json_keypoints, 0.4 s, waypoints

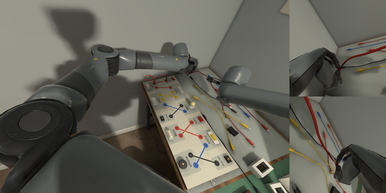R 609 -206 909, -21 -20 -96, 87 -48 -9, 0, tips 17 39 107, 25 60 109, 6 45 65, -14 43 57. L 758 24 919, 6 -18 -98, -96 26 -11, 0, tips 17 -34 108, 25 -55 109, 6 -45 63, -14 -42 57. Base. Head 28 52. Camera 132 14 1391, 53 30 -79, 47 -88 -2
{"right": {"points": [633.9, -182.4, 1023.9, 600.2, -201.1, 909.8, 617.6, -210.6, 908.0], "thumb": [17.4, 38.6, 107.4], "index": [25.1, 59.7, 108.7], "middle": [5.6, 45.0, 64.5], "ring": [-13.6, 43.1, 57.1]}, "left": {"points": [751.2, 45.9, 1036.5, 748.7, 27.0, 917.6, 767.9, 21.8, 919.7], "thumb": [17.3, -33.7, 107.9], "index": [24.6, -54.6, 109.2], "middle": [5.6, -44.8, 63.3], "ring": [-13.5, -42.4, 56.5]}, "base": [0.0, 0.0, 0.000], "head": [0.490, 0.908]}

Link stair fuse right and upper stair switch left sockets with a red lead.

{"right": {"points": [656.4, -175.1, 1084.2, 627.5, -164.3, 967.8, 646.6, -169.2, 964.3], "thumb": [18.8, 47.4, 102.6], "index": [24.2, 50.8, 104.0], "middle": [5.6, 45.1, 64.4], "ring": [-13.3, 42.3, 57.7]}, "left": {"points": [702.6, 79.4, 1079.5, 702.7, 32.4, 968.6, 722.7, 35.9, 969.0], "thumb": [18.5, -40.1, 104.5], "index": [23.6, -49.6, 106.1], "middle": [5.6, -44.8, 63.2], "ring": [-13.4, -42.5, 56.5]}, "base": [0.0, 0.1, 0.000]}
